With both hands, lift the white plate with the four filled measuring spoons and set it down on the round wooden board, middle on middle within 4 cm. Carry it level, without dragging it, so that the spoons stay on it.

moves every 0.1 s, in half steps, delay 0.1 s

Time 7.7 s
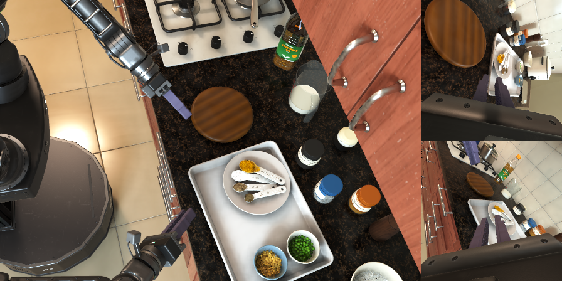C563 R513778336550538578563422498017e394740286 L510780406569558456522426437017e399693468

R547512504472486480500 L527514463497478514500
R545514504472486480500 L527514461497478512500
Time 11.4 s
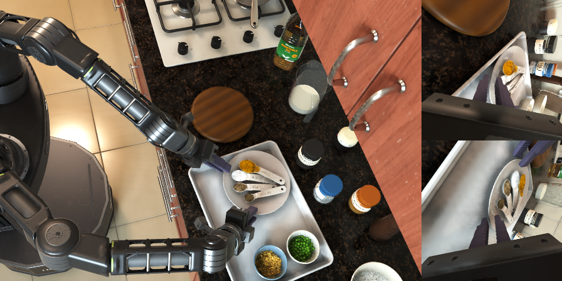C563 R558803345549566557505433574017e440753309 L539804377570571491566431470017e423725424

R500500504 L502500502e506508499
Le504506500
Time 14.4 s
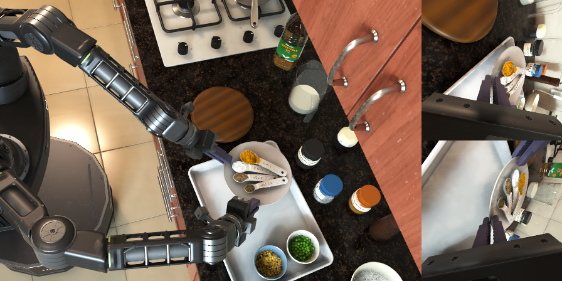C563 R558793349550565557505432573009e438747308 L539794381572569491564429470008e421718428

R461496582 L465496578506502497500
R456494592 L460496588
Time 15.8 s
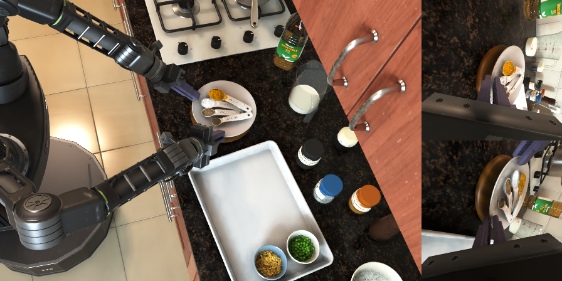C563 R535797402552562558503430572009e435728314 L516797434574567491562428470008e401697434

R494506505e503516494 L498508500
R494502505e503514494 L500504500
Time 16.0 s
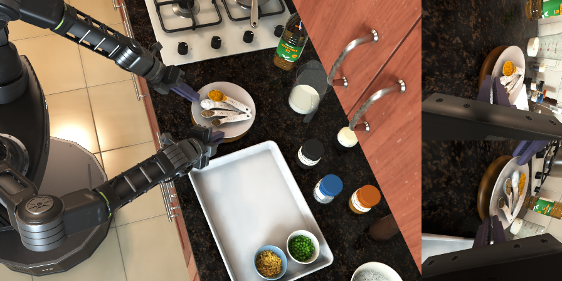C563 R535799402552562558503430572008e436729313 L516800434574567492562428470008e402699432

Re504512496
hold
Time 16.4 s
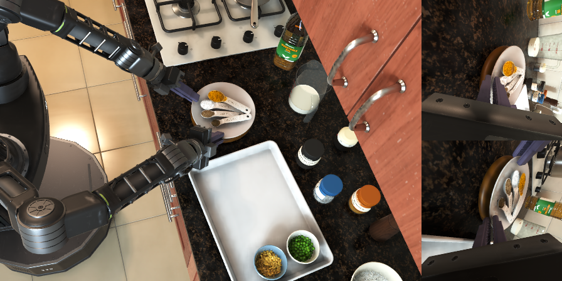C563 R535800402552562558503430572008e436730313 L516800434574567492562428470008e402699431

hold
R496498504498498498511 L500498500504500500511
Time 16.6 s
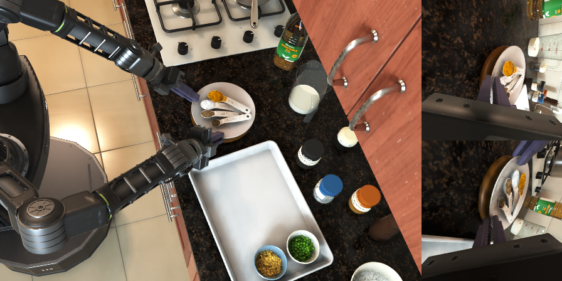C563 R535800402552562558503430572008e436730313 L516800434574567492562428470008e402699431

hold
hold
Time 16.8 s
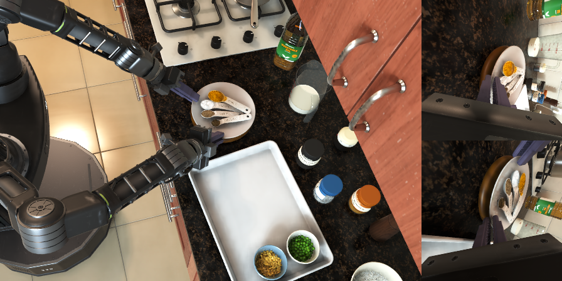C563 R535800402552562558503430572008e436730313 L516800434574567492562428469008e402699431

hold
hold
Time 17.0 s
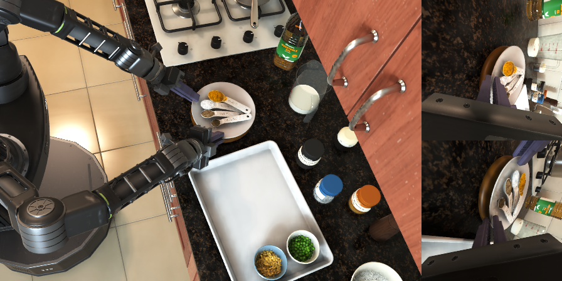C563 R535800402552562558503430572013e436730313 L516800434574567492562428469008e402699431

L498500502
R498496500 L496498502
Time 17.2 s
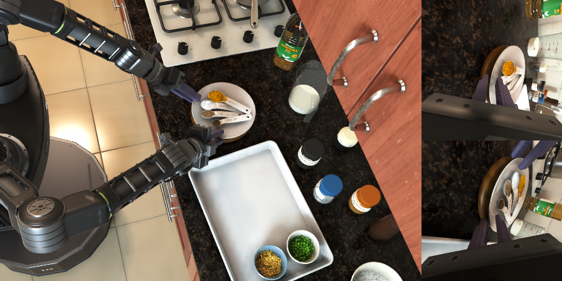C563 R534800403552562558502431572019e436730313 L516800434574567493562428469019e402699431

R496494498 L494494503
R491490493 L488490503
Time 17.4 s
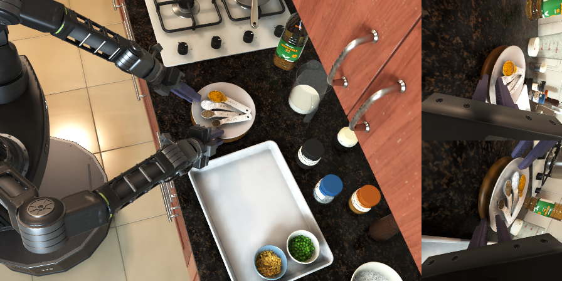C563 R535800402552562558502431572019e436730313 L516801434574567493562429468019e402699431

R485482485 L478482504
R478474480 L470474503
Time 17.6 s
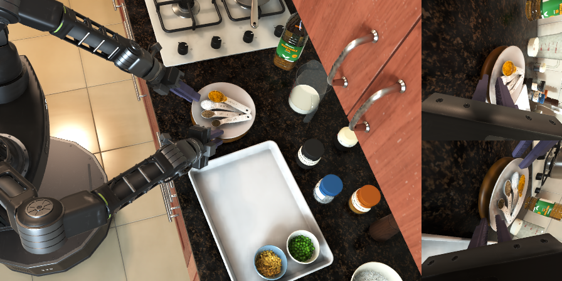C563 R534799402552562558502431572019e435730312 L516800434574567493562429468019e401699431

R474468478 L466466503
R474464476500498500531 L464462505500500500531
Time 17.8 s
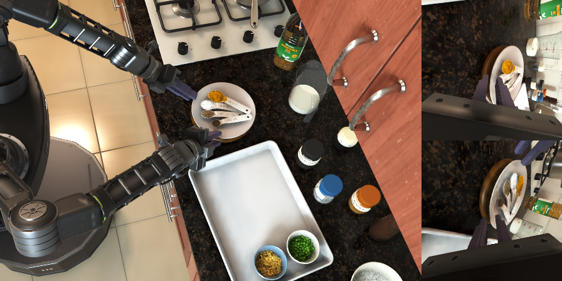C563 R532797399552562558502431572019e432728310 L512797434574567493562428468019e398696432

R476460476 L464458505
R476458476 L466458505
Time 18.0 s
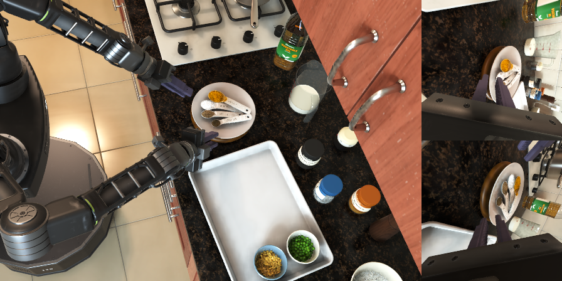C563 R529793396552562558502431572019e429727308 L508793434574567493562428468019e393693435

R476460480 L468460505
R480470484500500500500 L474468504
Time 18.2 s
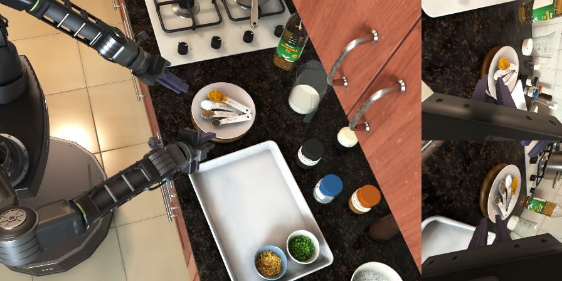C563 R527788393552562558501431572022e425726305 L505788435574567493562428468026e388690440

R489480489 L484480503
R496490496 L492490503
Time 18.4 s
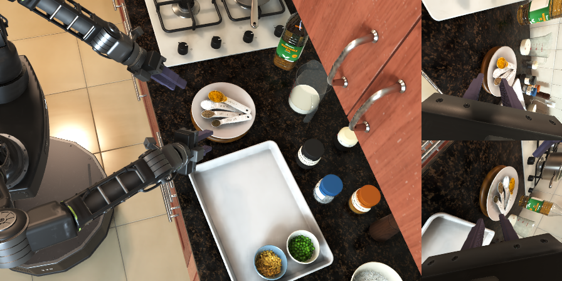C563 R525785391552562558501431572040e422724304 L502784435574567493562428468044e384687445

hold
hold
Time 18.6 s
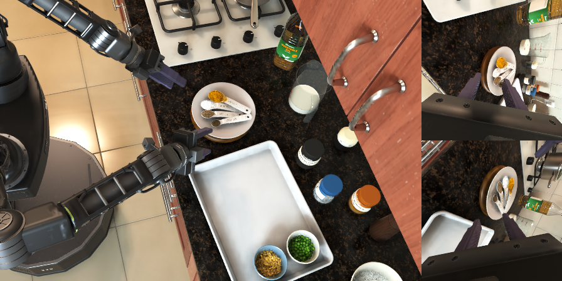C563 R524784391552562558501431572050e421724304 L501783435574567493562429468050e383687446

hold
hold
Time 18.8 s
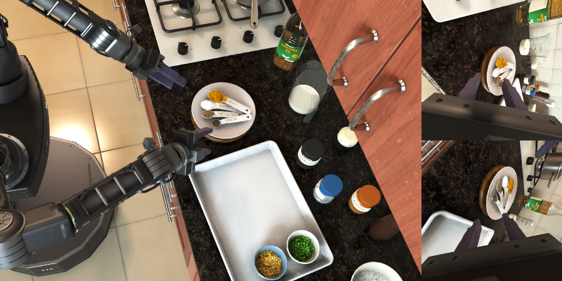C563 R524784391552562559501431572050e421724304 L501783435574567493562429468050e383687447

hold
hold
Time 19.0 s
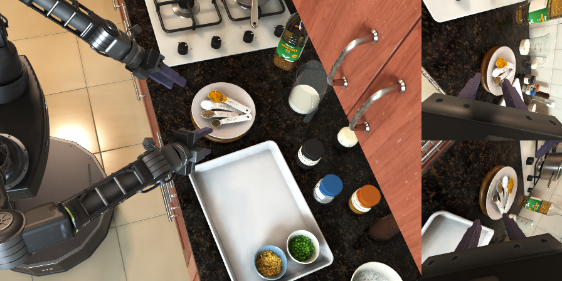C563 R524784391552562559501431572050e421724304 L501783435574567493562429468050e383687446

hold
hold
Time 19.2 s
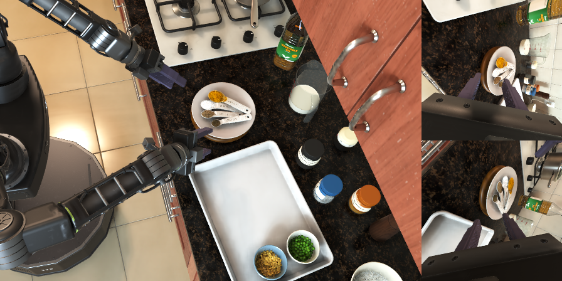C563 R524784391552562559501431572050e421724303 L501783435574567493562429468050e383687446

hold
hold
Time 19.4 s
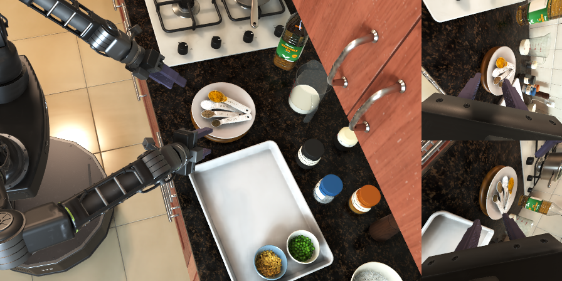C563 R524784391552562559501431572050e421724303 L501783435574567493562429468050e383687446

done
